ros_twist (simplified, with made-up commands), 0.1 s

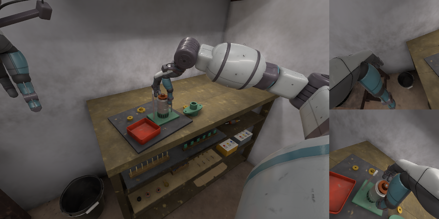R 621 -558 132, 2 -1 -100, 96 -27 2, 76, tips 21 9 153, 34 106 154, 9 106 154. L 721 -110 282, 0 0 -100, -100 0 0, 119, tips 22 14 152, 30 -130 154, 6 -130 154. Camera 233 -71 449, 52 -67 -53, -79 -61 0

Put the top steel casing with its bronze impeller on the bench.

right_twist: {linear: {x: 0.000, y: 0.001, z: -0.008}, angular: {x: 0.00, y: 0.00, z: 0.00}}
right_gripper: {position: 0.077}
right_thumb: {thumb_x: 0.000, thumb_y: 0.000, thumb_z: 0.000}
right_index: {index_x: 0.000, index_y: 0.000, index_z: 0.000}
right_middle: {middle_x: 0.000, middle_y: 0.000, middle_z: 0.000}
left_twist: {linear: {x: 0.000, y: 0.000, z: 0.000}, angular: {x: 0.00, y: 0.00, z: 0.00}}
left_gripper: {position: 0.119}
left_thumb: {thumb_x: 0.000, thumb_y: 0.000, thumb_z: 0.000}
left_index: {index_x: 0.000, index_y: 0.000, index_z: 0.000}
left_middle: {middle_x: 0.000, middle_y: 0.000, middle_z: 0.000}
